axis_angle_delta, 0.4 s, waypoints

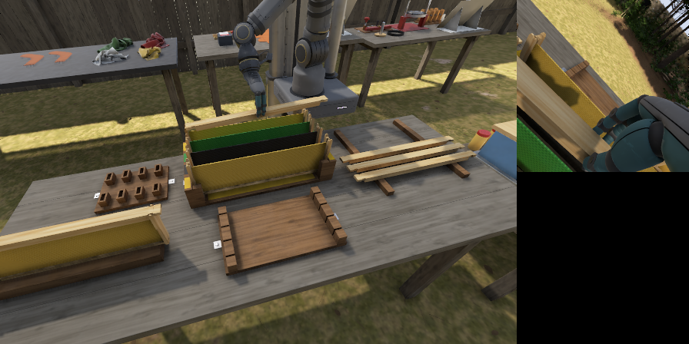R 285 -269 231, 0 0 -100, 100 0 0, 22, tips 11 26 106, 20 61 108, 2 62 110. Base. Camera 968 -431 613, -71 16 -69, 24 97 -3

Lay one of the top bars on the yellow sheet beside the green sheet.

position: -6.0 -3.1 -2.2; rotation: -0.34 0.93 -0.13 0.3; gripper: 0.8; thumb: 0.0 1.2 -0.3; index: 0.0 -0.6 -0.1; middle: 0.0 -0.7 -0.2
base: 0.0 0.0 0.0
